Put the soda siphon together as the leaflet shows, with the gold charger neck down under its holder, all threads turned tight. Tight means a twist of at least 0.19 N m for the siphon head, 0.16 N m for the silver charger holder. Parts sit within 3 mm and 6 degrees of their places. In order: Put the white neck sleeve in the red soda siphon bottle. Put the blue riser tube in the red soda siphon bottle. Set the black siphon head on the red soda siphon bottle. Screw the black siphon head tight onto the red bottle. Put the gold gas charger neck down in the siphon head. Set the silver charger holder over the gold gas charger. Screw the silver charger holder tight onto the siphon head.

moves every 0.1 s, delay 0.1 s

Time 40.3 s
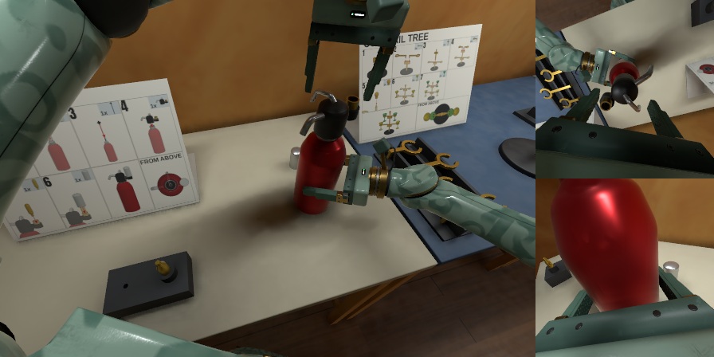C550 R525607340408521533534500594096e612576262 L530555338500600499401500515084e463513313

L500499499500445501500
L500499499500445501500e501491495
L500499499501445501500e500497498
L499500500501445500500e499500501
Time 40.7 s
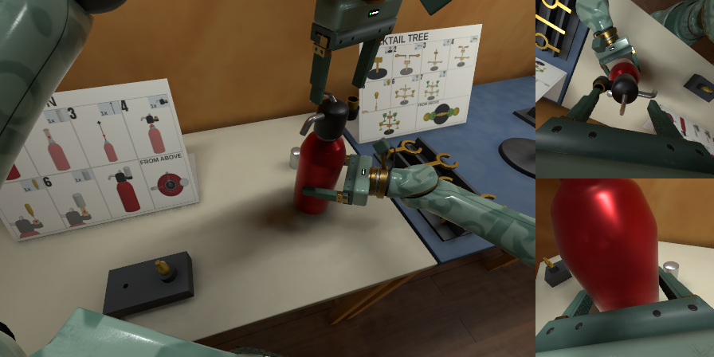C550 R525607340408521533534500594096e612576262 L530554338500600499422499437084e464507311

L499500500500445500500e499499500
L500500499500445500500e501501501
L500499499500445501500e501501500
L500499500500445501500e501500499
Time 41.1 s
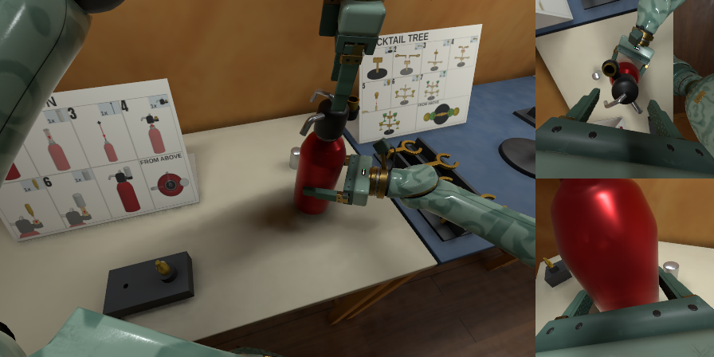C550 R525607340408521533534500594096e612576262 L530555338500600500494500400084e463507311

L500500500500445500500e500500500
L500500499500446500500e499501501
L499499499500446500500e500498500
L500500499500446501500e500498498
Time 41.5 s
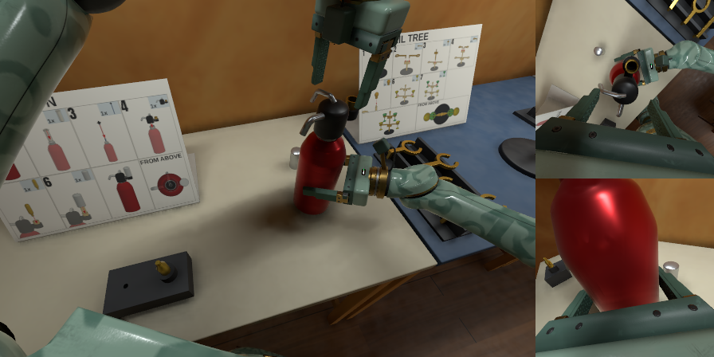C550 R525607340408521533534500594096e612576262 L530555338500600499569500428084e464507311

L500505499500452501500e500503501
L500512500500462500500e498505503
L500522500500478500500e496509505
L499529499500492500500
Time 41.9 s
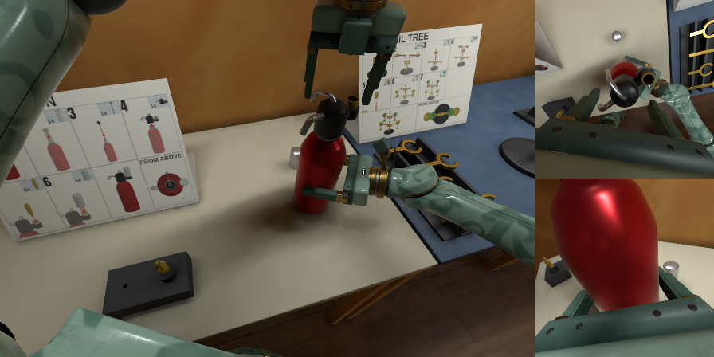C550 R525607340408521533534500594096e613576262 L530558338500600499599500484084e463507311

L499527499
L499520500500501500460
L500510500501501500460
L500503499500500500460
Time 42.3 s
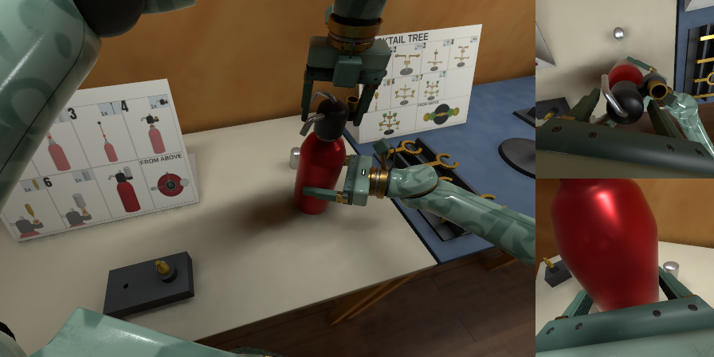C550 R525607340408521533534500594096e612576262 L530569338500600499599500487067e462513314

L500500499500500500486
L500500499500503500500
L500500499500517500500
L500500499500533500500
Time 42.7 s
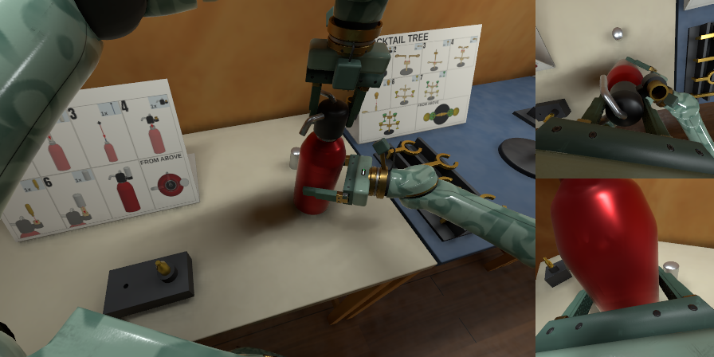C550 R525607340408521533534500594096e612576262 L530569338500600500598500482056e462513314

L499500499500546499500
L499500499499554499500
L499501499499558500500
L500501499499558500500
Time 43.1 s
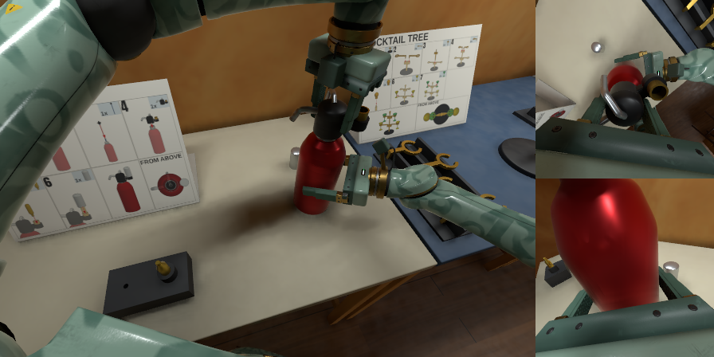C550 R525607340408521533534500594096e612576262 L530569338500600500570500429056e461519316

L499501499499558500500
L499501500498558499500
L499501500498558500500
L499501499498558500500
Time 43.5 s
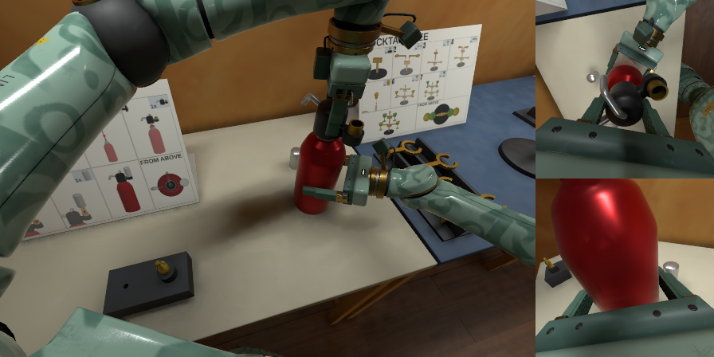C550 R525607340408521533534501594096e612576262 L530569338500600500479500402056e462527318

R500500499 L499501499499558500500
L499501499499558500500
L499501500499558501500
L499501500499558501500e505508499
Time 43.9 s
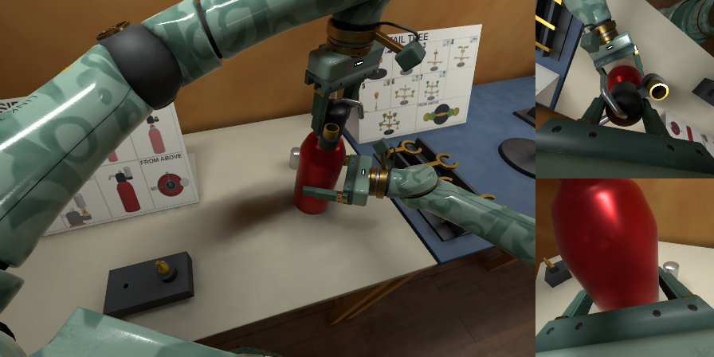C550 R525607340408521533534501594096e612576262 L530569338501600500411501454056e463535318

L499501500500558501500e502501500
L499501500500558500500e500501500
L499501501500558500500e500501500
L500501501500558500500e501500500
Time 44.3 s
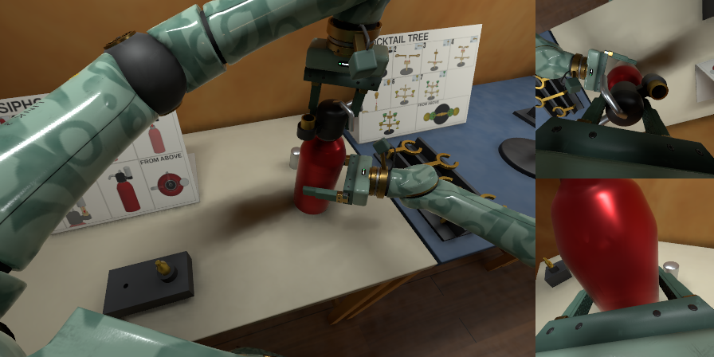C550 R525607340408521533534501594096e612576262 L530569338500600499408501539056e464538318

L500501500500558500500e500499500
L500501500500558500500e500500500
L500501500499557500500e501499500
L500501500499556500500
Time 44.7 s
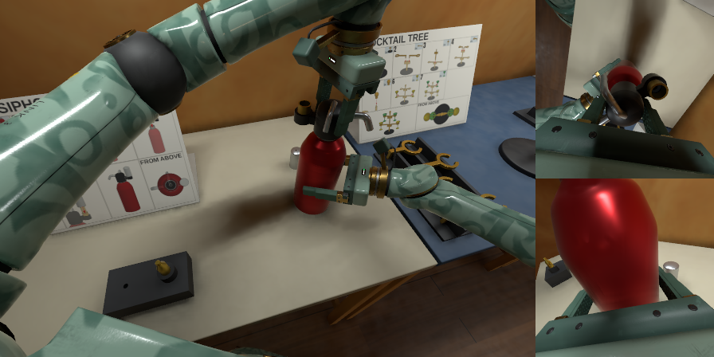C550 R525607340408521533534500594096e613576262 L530569338500600500471500596056e464537318

L500501500499551499500
L500501499499541499500
L500501499499524500500
hold
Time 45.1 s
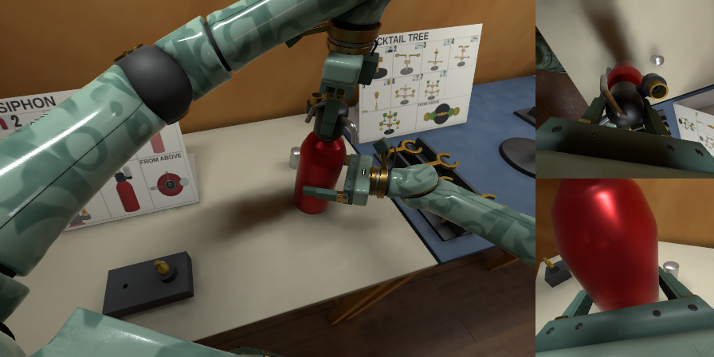C550 R525607340408521533534500594096e613576262 L530569338500600500538500593056e466541318

L500501499499501500500
hold
L500501499499500500529
hold
hold
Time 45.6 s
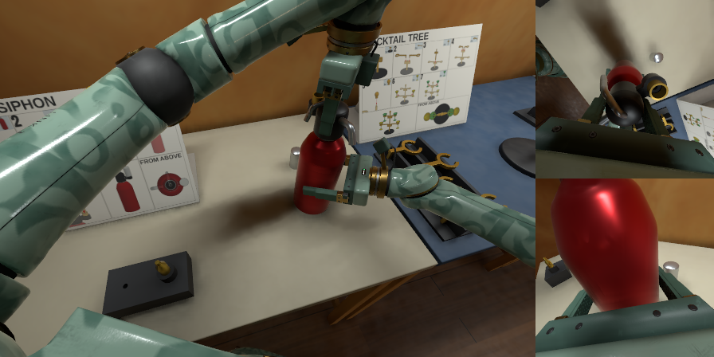C550 R525607340408521533534500594096e613576262 L530569338500600500541500591060e466541318

hold
L500498500
L500492500
L500484499
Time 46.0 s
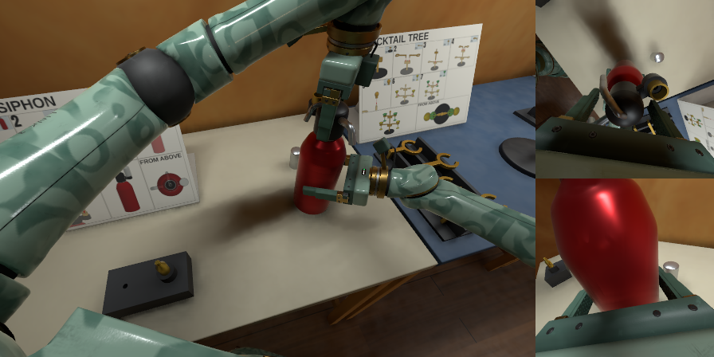C550 R525607340408521533534500594096e613576262 L530569338500600499541500591085e466541318

L500475499
L500471500500497500500
L500475500500484500500
L500482500500469500500
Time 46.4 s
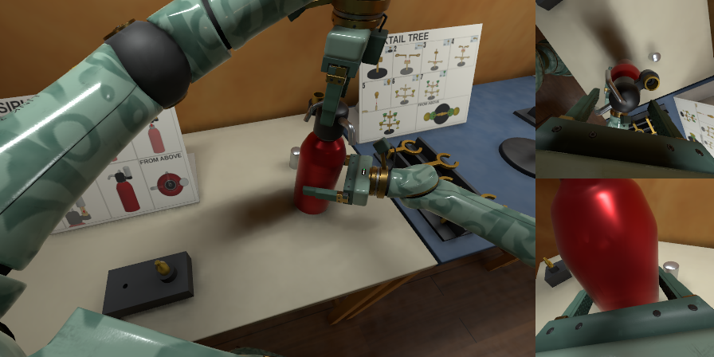C550 R525607340408521533534500594096e613576262 L530560338500600499539501592085e467533317

L499490500500456500500
L499495500501449501500
L500498499501446501500
L500498499500445500500
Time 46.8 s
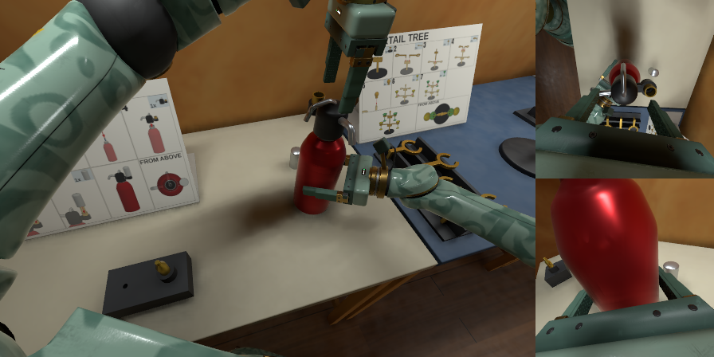C550 R525607340408521533534500594096e613576262 L530555338499600500480500598085e465523316

L500499499500445500500
L500499500501445500500
L500499500501445500500
L499499500500445500500
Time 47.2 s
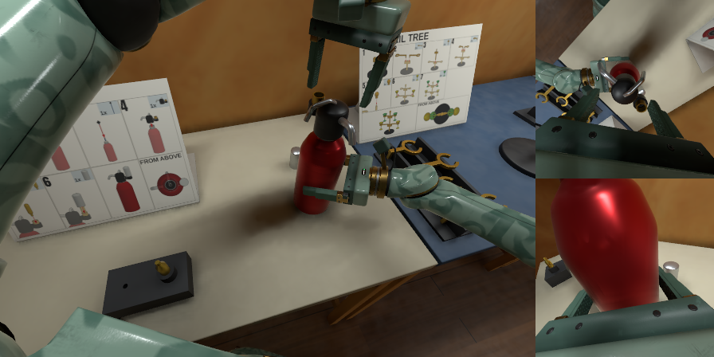C550 R525607340408521533534500594096e613576262 L530555338499600500414500551085e464515314

L499499499500445500500
L500499499500446500500
L500499499500445500500
L500499500500445501500e501495497
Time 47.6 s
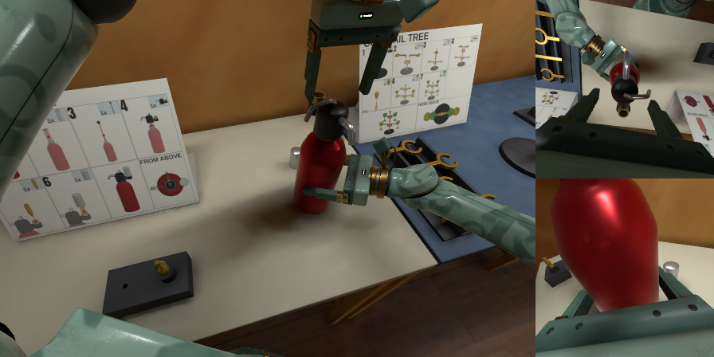C550 R525607340408521533534500594096e613576262 L530555338500600499404500471085e463508312

L500499500500445501500e501499499
L500500500501446501500e500501500
L499500499501445501500e500498499
L499500499500445500500e499499500
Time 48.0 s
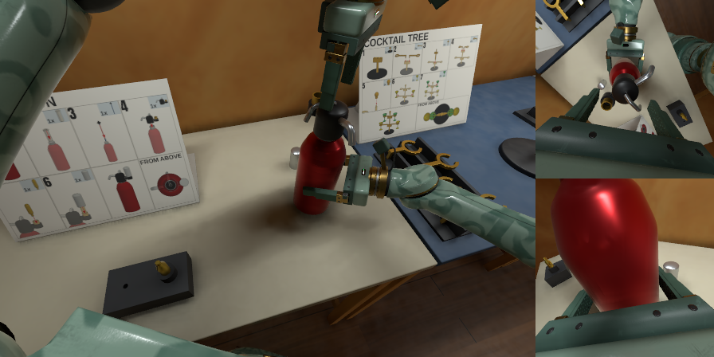C550 R525607340408521533534500594096e612576262 L530555338500600500457500410085e464507311

L500499499500445500500e500502501
L500499500500445500500e501501501
L500499500500445500500e501501501
L500501499500446501500e500500499
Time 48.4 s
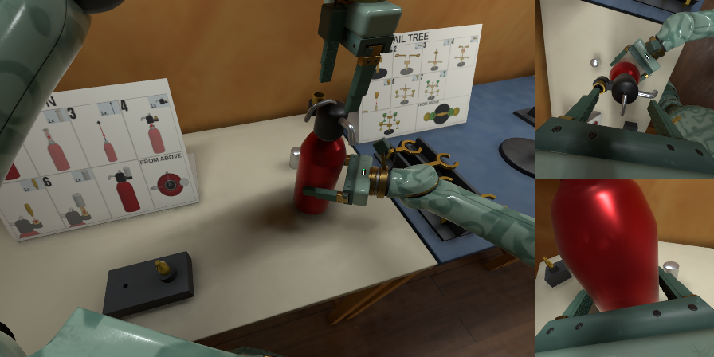C550 R525607340408521533534500594096e612576262 L530555338500600500537500407085e463507311

L500506499500453501500
L500512499500462500500e498503502
L499521499500478500500e495514508
L499529500e495520510
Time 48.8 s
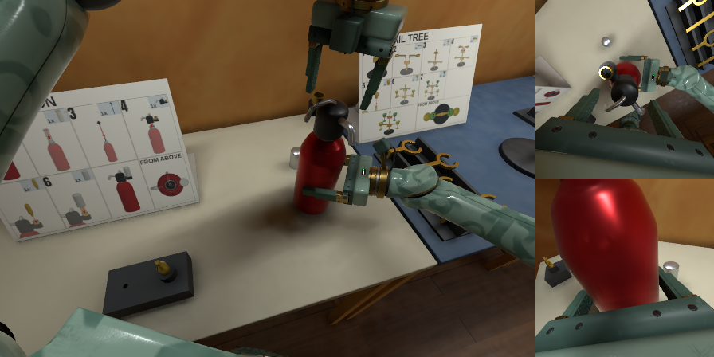C550 R525607340408521533534500594096e612576262 L530558338500600499589500454085e463507311

L499527500500499500500e496517508
L500520499500500500460e496510504
L500510499500500500460
L500503499500501500476
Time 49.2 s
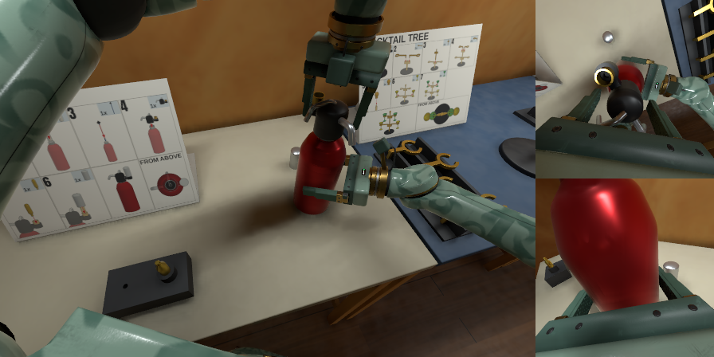C550 R525607340408521533534500594096e612576262 L530569338500600499592500460065e462514314

hold
L499502500500503500500
L499502500500516500500
L499502499500532500500
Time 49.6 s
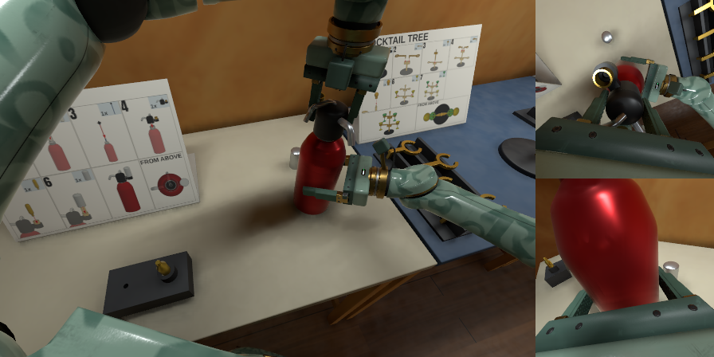C550 R525607340408521533534500594096e612576262 L530569338500600499591500458055e462514314

L499502500500545500500
L499502499500553500500
L499502500499556499500
L499502500499557500500
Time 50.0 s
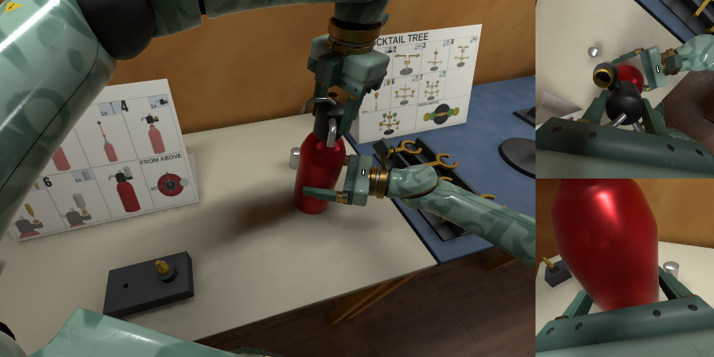C550 R525607340408521533534500594096e612576262 L530569338500600500550500414055e461520316

L499502500499557500500
L499503500499557500500
L499503500499557500500
L499503500499556500500
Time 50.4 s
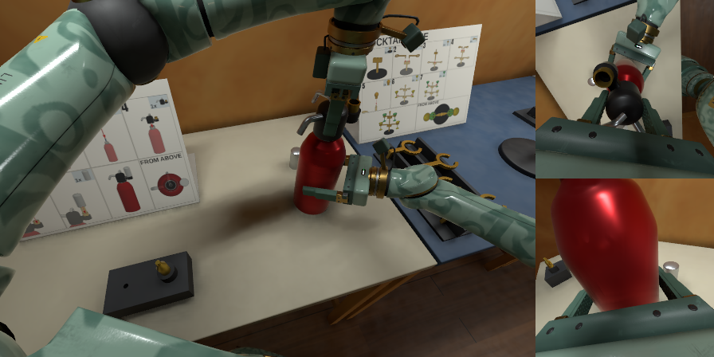C550 R525607340408521533534500594096e612576262 L530569338500600500468500405055e462528318

L499503500499557500500
L499503500499557500500
L499503500499557501500
L499503500499557501500e504510499
